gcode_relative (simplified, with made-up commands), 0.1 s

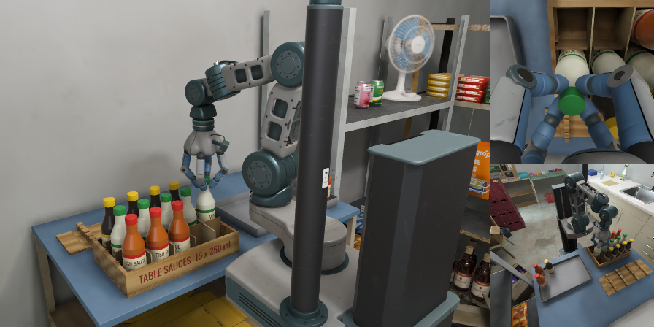R 434 53 190, 0 -1 -100, 70 72 0, 19, tips 0 -19 155, 19 0 155, 0 18 155, -19 0 155. Base. Camera -469 641 613, 73 -60 -32, -63 -78 1

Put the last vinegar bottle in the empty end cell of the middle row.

G91 G1 X-0.4 Y0.0 Z-6.8 A0.0 B0.0 C0.0 S3.7
M100 (thumb) 0.0 -6.8 4.9
M100 (index) 7.8 0.0 8.0
M100 (middle) 0.0 7.8 7.9
M100 (ring) -7.8 0.0 7.9
